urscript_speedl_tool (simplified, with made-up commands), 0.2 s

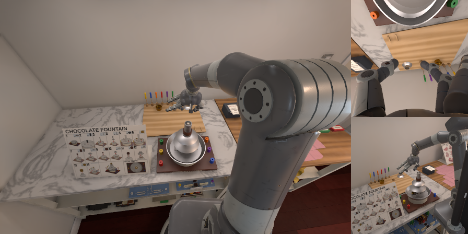R 80 534 598, -1 94 33, -99 -4 11, 57, tips 0 -41 176, 30 125 157, 0 39 178, -30 124 157. Base. Camera 782, 0 71 70, 100 0 0

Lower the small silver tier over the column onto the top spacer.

speedl(in_tool([-0.202, -0.017, 0.174, -0.24, -0.02, -0.56]), a=5)
rq_move(158)
set_thumb([0.000, 0.000, 0.000])
set_index([0.000, 0.000, 0.000])
set_middle([0.000, 0.000, 0.000])
set_ring([0.000, 0.000, 0.000])
set_base([0.000, 0.000, 0.00])
